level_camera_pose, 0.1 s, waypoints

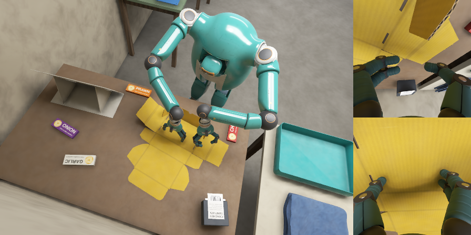R 42 1128 494, -2 100 -3, 86 0 -50, 113, tips 0 -65 146, 12 65 146, -12 65 146. L 224 1072 409, 19 90 -39, 98 -15 13, 45, tips 0 32 129, 12 -31 131, -12 -31 130. Base. Camera 1146, 5 88 47, 100 -5 0
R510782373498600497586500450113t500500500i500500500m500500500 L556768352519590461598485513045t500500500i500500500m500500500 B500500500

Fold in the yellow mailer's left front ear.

R510785374499600497586500449099t500509502i500496501 L555769352520589460598483513045 B500501500
